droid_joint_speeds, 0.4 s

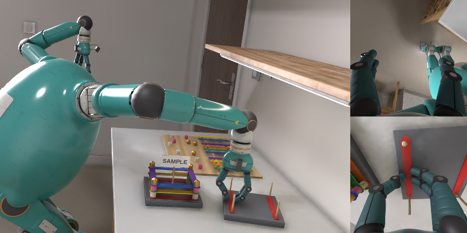R joints 120 126 -105 96 104 -78 33, 352 -610 38, 0 1 -100, 77 -64 -1, 9, tips 0 -14 145, 12 12 146, -12 12 146. L joints 140 127 -69 130 -52 116 -48, 264 390 236, 0 -1 -100, 0 -100 1, 126, tips 0 75 145, 12 -74 147, -12 -74 147. Torso joints 353. Base. Camera -433 -1338 537, 58 78 -25, 82 -57 11

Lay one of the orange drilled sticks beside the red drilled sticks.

[0.12, 0.04, 0.22, -0.04, -0.02, -0.34, 0.00, 0.93, 0.000, 0.000, 0.000, 0.000, 0.000, 0.000, 0.000, 0.000, 0.000, 0.00, 0.00, 0.00, 0.00, 0.00, 0.00, 0.00, 0.00, 0.000, 0.000, 0.000, 0.000, 0.000, 0.000, 0.000, 0.000, 0.000, 0.001, 0.000, 0.000, 0.000]
